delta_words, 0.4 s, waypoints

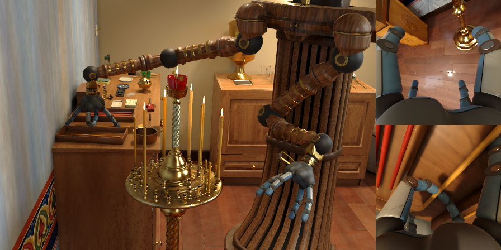R -465 850 2252, 0 100 -1, -13 -1 -99, 6, tips 0 -13 163, 136 0 166, 0 13 163, -137 0 165. L 380 858 1522, -56 71 -43, -62 -2 78, 195, tips 0 110 179, 110 0 179, 0 -110 179, -110 0 179. Camera 852, 1 34 94, 100 -4 0

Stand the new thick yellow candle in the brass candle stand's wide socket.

R up 8 tipaway 0 close 6t500502499i497500503m500496497r500500500 L right 0i500500500r500500500
